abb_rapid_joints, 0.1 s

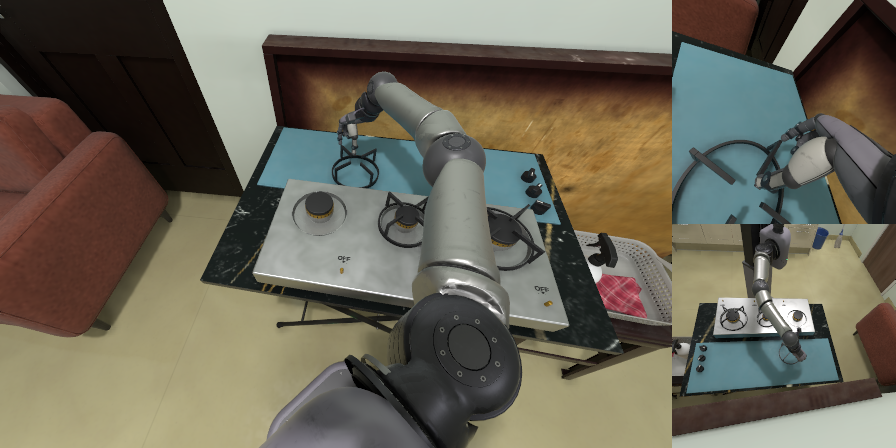R joints 94 61 75 43 -63 -58 -15, 569 -478 791, -13 19 -97, 98 -10 -15, 38, tips 13 5 106, 12 73 107, 5 37 61, -8 34 55. Torso joints 632. Base. Head -40 55. Camera 106 -49 1294, 44 -37 -82, -64 -77 0
MoveAbsJ [93.5,61.2,74.6,43.1,-63.2,-57.6,-15.1], vmax, fine, tool0;
g_MoveTo 37.9;
Set_thumb [12.7,4.5,105.7];
Set_index [12.3,73.4,106.6];
Set_middle [5.3,36.6,61.1];
Set_ring [-8.2,33.8,55.0];
Set_torso [632.5];
Set_base [0.0,0.0,0.0];
Set_head [-40.0,55.0];

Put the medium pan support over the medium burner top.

MoveAbsJ [91.8,60.9,74.6,42.5,-62.0,-56.2,-16.0], vmax, fine, tool0;
g_MoveTo 23.2;
Set_thumb [12.7,18.5,104.7];
Set_index [13.3,60.4,105.6];
Set_middle [5.3,36.6,58.2];
Set_ring [-8.2,33.8,52.0];
Set_base [-0.2,-0.2,0.0];
Set_head [-39.9,55.0];
